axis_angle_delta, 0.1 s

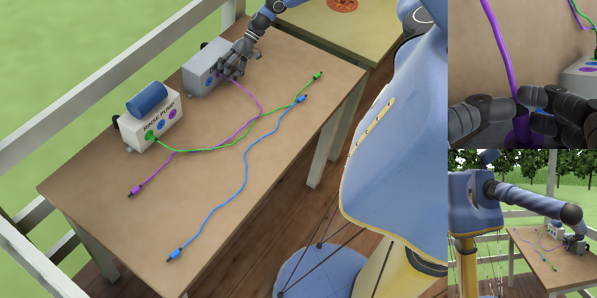R 700 -386 57, 28 73 -63, 34 54 77, 5, tips 0 -17 159, 15 4 160, -15 17 161. Base. Camera 240 773 1274, 22 -55 -81, -93 -37 0

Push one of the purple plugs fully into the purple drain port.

position: 0.6 -0.2 0.1; rotation: -0.48 -0.23 -0.85 0.1; gripper: 0.0; thumb: 0.0 1.6 -1.0; index: 0.0 -1.2 -0.8; middle: 0.0 -1.6 -0.8
base: 0.0 0.0 0.0
